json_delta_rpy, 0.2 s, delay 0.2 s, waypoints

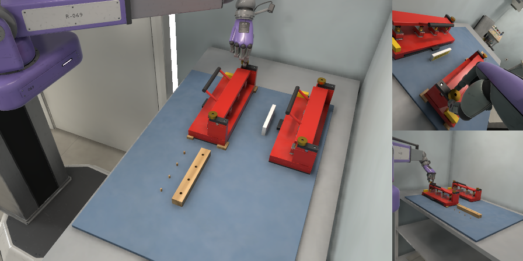R 605 468 129, 0 1 -100, 33 -94 -1, 5, tips 15 29 122, 15 65 123, 7 33 76, -8 29 69, -17 31 61. Base. Camera 944 -554 820, -33 64 -69, 89 46 0

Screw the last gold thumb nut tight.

{"arm": {"position": {"x": -0.4, "y": 1.2, "z": 0.0}, "rotation": {"roll": -0.7, "pitch": 0.8, "yaw": -18.0}, "grip": 0.00, "thumb": {"thumb_x": 2.0, "thumb_y": 18.4, "thumb_z": -6.3}, "index": {"index_x": 3.0, "index_y": -20.3, "index_z": -5.1}, "middle": {"middle_x": 0.0, "middle_y": 0.0, "middle_z": -1.6}, "ring": {"ring_x": -0.2, "ring_y": 0.1, "ring_z": -2.6}, "little": {"little_x": 0.7, "little_y": 0.1, "little_z": -0.3}}, "base": {"forward": -0.1, "left": 0.0, "turn_left": 0.0}}
